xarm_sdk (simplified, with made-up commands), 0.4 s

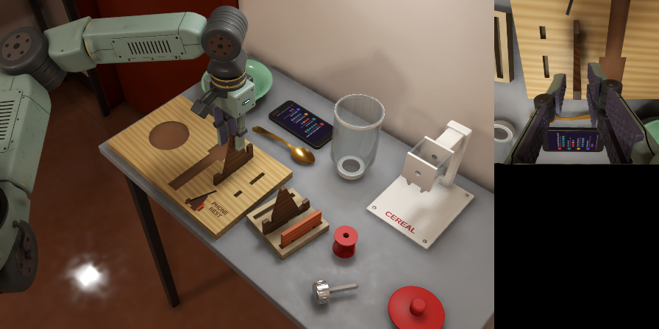R 691 -108 115, 0 1 -100, 16 99 1, 24. Base. Camera 132 -588 853, 52 42 -74, 58 -81 -5
arm.set_servo_cartesian([691.0, -108.0, 114.6, 179.2, -0.2, 171.0])
arm.set_gripper_position(171)
base.move(0.0, 0.0, 0.0)

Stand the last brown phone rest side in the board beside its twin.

arm.set_servo_cartesian([676.9, -147.3, 164.6, 179.3, -0.1, 167.8])
arm.set_gripper_position(150)
